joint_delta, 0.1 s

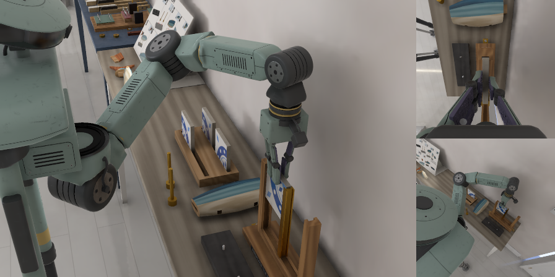R joints -44 117 69 105 59 102 21, 630 -115 238, 0 1 -100, 100 1 0, 12. Torso joints 604. Base. Camera 209 -955 916, 25 80 -54, 95 -30 0

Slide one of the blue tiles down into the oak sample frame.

R494465538551537457484489 B500500500
